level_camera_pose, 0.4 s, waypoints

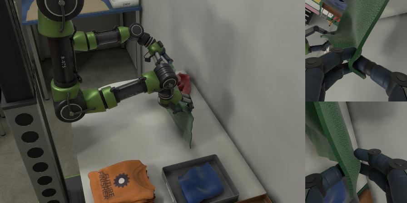R 147 904 1012, 66 69 29, 71 -70 5, 0, tips 0 -5 142, 12 6 144, -12 5 144. L 79 882 1264, 49 39 -78, 69 37 62, 0, tips 0 5 141, 12 -7 144, -12 -6 144. Base. Camera 1152, 0 65 76, 100 0 0
R537726503566569529571430505000t500500500i500500500m500500500 L520721566549539422569537562000t500500500i500500500m500500500 B500500500

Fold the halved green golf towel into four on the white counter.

R533732502561574527576435506000t500523486i500481490m500481489 L516727565549541423567539563000t500480487i500518490m500516491
